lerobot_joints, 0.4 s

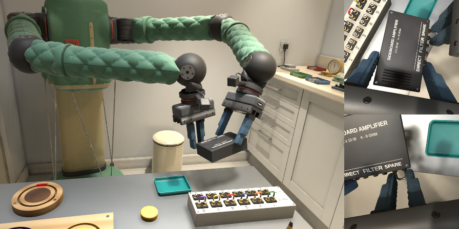R joints 85 0 -85 55 -99 80 -131, 965 218 103, 12 14 -98, 10 -99 -12, 16. L joints 99 39 -111 67 126 -61 109, 1013 289 135, 14 -46 -88, -99 -6 -12, 70. Torso joints 609. Camera 1551 -138 428, -85 40 -34, 40 91 5
{"right_j1.pos": 84.7, "right_j2.pos": -0.4, "right_j3.pos": -84.5, "right_j4.pos": 54.8, "right_j5.pos": -99.1, "right_j6.pos": 80.4, "right_j7.pos": -130.6, "right_grip.pos": 15, "left_j1.pos": 99.2, "left_j2.pos": 38.9, "left_j3.pos": -110.7, "left_j4.pos": 66.6, "left_j5.pos": 125.9, "left_j6.pos": -61.1, "left_j7.pos": 108.8, "left_grip.pos": 63, "t1.pos": 609.3}

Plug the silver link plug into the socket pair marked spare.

{"right_j1.pos": 84.8, "right_j2.pos": -0.4, "right_j3.pos": -84.6, "right_j4.pos": 54.7, "right_j5.pos": -99.8, "right_j6.pos": 79.6, "right_j7.pos": -130.3, "right_grip.pos": 0, "left_j1.pos": 98.8, "left_j2.pos": 38.6, "left_j3.pos": -110.3, "left_j4.pos": 65.7, "left_j5.pos": 126.7, "left_j6.pos": -63.3, "left_j7.pos": 107.1, "left_grip.pos": 54, "t1.pos": 609.4}
